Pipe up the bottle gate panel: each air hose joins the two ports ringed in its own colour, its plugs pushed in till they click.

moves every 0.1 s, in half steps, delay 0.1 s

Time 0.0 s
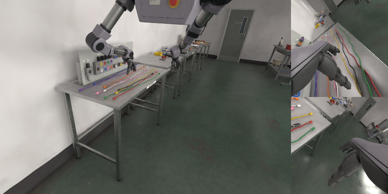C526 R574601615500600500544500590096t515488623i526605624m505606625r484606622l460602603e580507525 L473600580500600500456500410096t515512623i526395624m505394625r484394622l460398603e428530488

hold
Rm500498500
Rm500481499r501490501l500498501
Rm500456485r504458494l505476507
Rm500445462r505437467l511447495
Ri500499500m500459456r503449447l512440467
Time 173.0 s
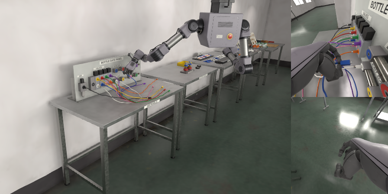C521 R728634829498584553581533451011t515528608i523565609m505543574r489540566l473538560e712616741 L454645781461590520532493594000t514464608i521447610m505455563r488457556l472460551e523588727

L486500497
Lt502491497i499509495
Lt502495498i500506496
hold
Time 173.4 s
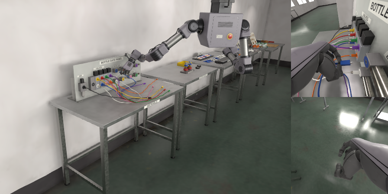C521 R728634829498584553581533451011t515528608i523565609m505543574r489540566l473538560e712616741 L449645780461590519530492595000t514464608i521447610m505455563r488457556l472460551e523588729

Lt502494498
hold
L498500501
L495500506
L489500512
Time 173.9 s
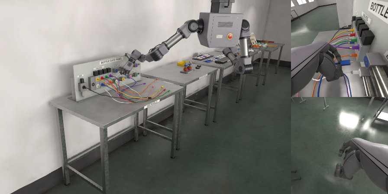C521 R728634829498585553581533451011t515528608i523565609m505543574r489540566l473538560e712616741 L449646780461590519530493595000t514464608i521447610m505455563r488457556l472460551e523588729

L479500519
L471498522
L473496521
L480496516
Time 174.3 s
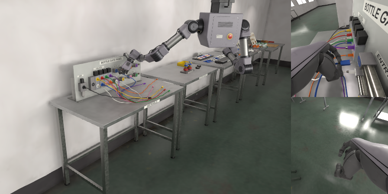C521 R728634829498584553581533451011t515528608i523565609m505543574r489540566l473538560e712616741 L445646784461590520530492595000t514464608i521447610m505455563r488457556l472460551e524591736

L488498511
L495498506
L496492505t502493497i499508495
L496486505t502492497i499509495
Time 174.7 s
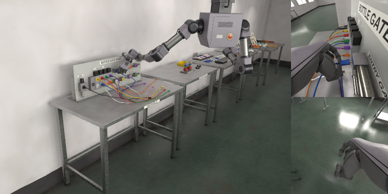C521 R728634829498585553581533451011t515528608i523565609m505543574r489540566l473538560e712616741 L442645786461590519530493595000t514464608i521447610m505455563r488457556l472460551e524592742

L496482505t502491496i499510494
L493482505t503490495i499511493
Lt503489495i499513492
Lt503489495
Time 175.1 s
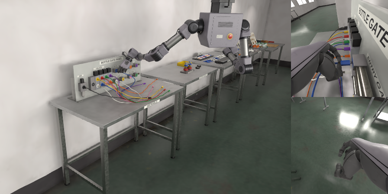C521 R728634829498585553581533451011t515528608i523565609m505543574r489540566l473538560e712616741 L442643786461590519530493595000t514463608i521446610m505455563r488457556l472460551e524591741

hold
hold
hold
hold
L492494510
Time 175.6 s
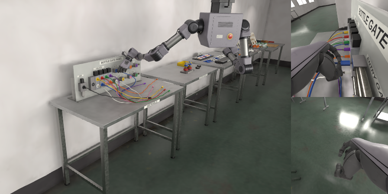C521 R728634829498585553581533451011t515528608i523565609m505543574r489540566l473538560e712616741 L442643786461590519530493595000t514463607i521446611m505455563r488457556l472460551e524591741

L489492515
L486490519
L483488521
L481488522
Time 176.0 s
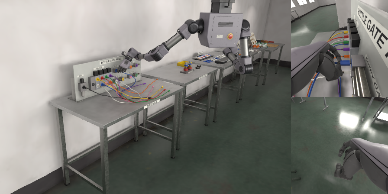C521 R729634829498585553581533451011t515528608i523565609m505543574r489540566l473538560e712616741 L442643786462590518529493595000t513462607i521446611m505455563r488457556l472460551e524591743

L479486526
L479484529
L477484533
hold
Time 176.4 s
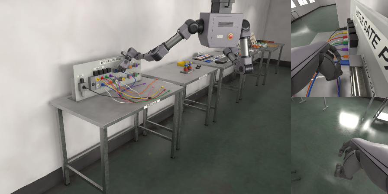C521 R729634828498585553581532451011t515528608i523565609m505543574r489540566l473538560e712616741 L441643787462591518529493596000t513460607i522444611m505455563r488457556l472460551e524591746

L481484525502504503500
L487488513
L495494503
L499498496
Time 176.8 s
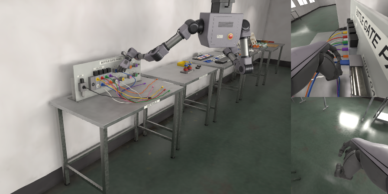C521 R729634828498585553581533451011t515528608i523565609m505543574r489540566l473538560e712616741 L441643787461590518529493595000t513460607i522444611m505455563r488457556l472460551e524591746

L504502492
L504502492
hold
L505502497
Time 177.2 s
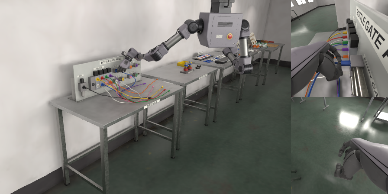C521 R728634829498584553581533451011t515528608i523565609m505543574r489540566l473538560e712616741 L441643787461590520530493595000t514462608i521447611m505455563r488457556l472460551e524591742

hold
Lt503489495i499513491
Lt502494497i499508494m500500502r500501502l500501502
L502502496t501502500i500497497m500501507r500501505l500501504
Lt501508500i501490498m500501507r500503507l501503506
L503498498t501509501i501489499m500500506r500502507l500502507
L508484494t501508501i501491501m500500506r500501505
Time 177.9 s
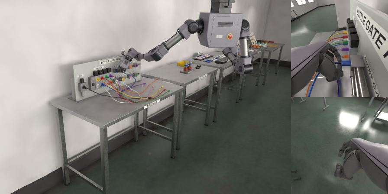C521 R728634829498584553581533451011t515528608i523565609m505543574r489540566l473538560e712616741 L441643786461590519530493595001t515466608i522443609m505456569r488459560l473461555e524591742

L517470493t500503501i500497501m500500504r500500503
L536464490500502500500
L558466492499508498500t500499500
L587478499499520498500
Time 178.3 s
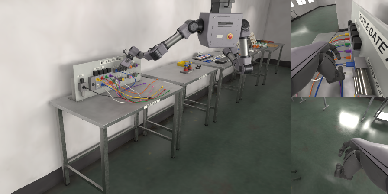C521 R728634829498584553581533451011t515528608i523565609m505543574r489540566l473538560e712616741 L445638785460590520531493595011t515472609i523435610m505456574r489460566l473463560e521587734

L609492507499532498500
L625504516496542498500
L624512522495546496500
L627518527498552497500
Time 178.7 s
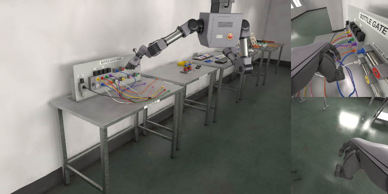C521 R728634829498585553581533451011t515528608i523565609m505543574r489540566l473538560e712616741 L467635787465590526550495586011t516472609i522435610m505456574r489460566l473463560e518577719

L623524527498554497500
L621530531496556498500
L615534533497554499500
L611540535499556498500
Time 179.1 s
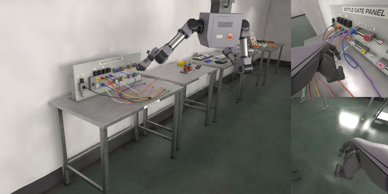C521 R728634829498585553581533451011t515528608i523565609m505543574r489540566l473538560e711616741 L494640793479592534579496561011t516472609i522435610m505456574r489460566l473463560e534593711

L610546536499556498500
L607556536497556499500
L604566535497554499500
L596576534499550498500
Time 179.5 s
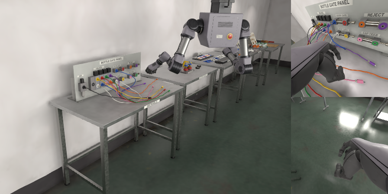C521 R728634829498584553581533451011t515528608i523565609m505543574r489540566l473538560e711616741 L518649800494593537597496524011t516472609i522435610m505456574r489460566l473463560e563610709

L589584531499548498500
L573586525499540498500
L553580517499532498500
L534562511501522497500
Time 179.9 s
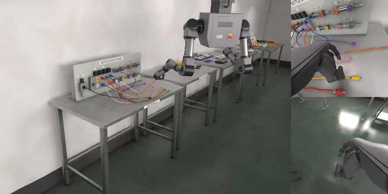C521 R728634829498584553581533451011t515528608i523565609m505543574r489540566l473538560e711616741 L537666807507594535599496491011t516472609i522435610m505456574r489460566l473463560e585615711

L518540505502512499500
L507520503
hold
L500500500
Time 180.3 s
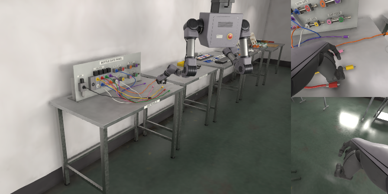C521 R728634829498585553581533451011t515528608i523565609m505543574r489540566l473538560e712616741 L542676808511593534598496480011t516472609i522435610m505456574r489460566l473463560e589615712

hold
hold
hold
L498512501
L499526503
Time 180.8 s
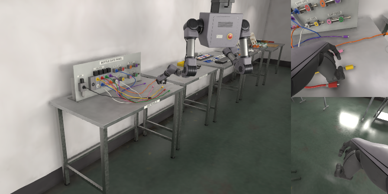C521 R728634829498584553581533451011t515528608i523565609m505543574r489540566l473538560e712616741 L542676809511593534598496480011t516472609i522435610m505456574r489460566l473463560e589615712

L501542509500498500500
L502554511
L504550509500498500500
L501536504
